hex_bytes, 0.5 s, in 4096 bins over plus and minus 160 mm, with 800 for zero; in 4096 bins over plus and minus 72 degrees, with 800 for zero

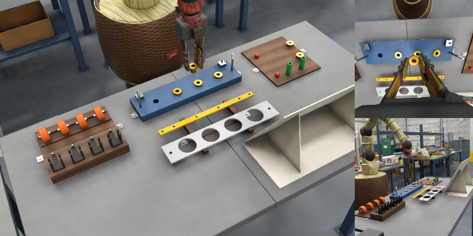R 7 861 1046, 1 100 1, 88 -1 47, 30. Camera 992, -4 73 68, 100 5 0

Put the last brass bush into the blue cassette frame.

7DD29F947800800800D84
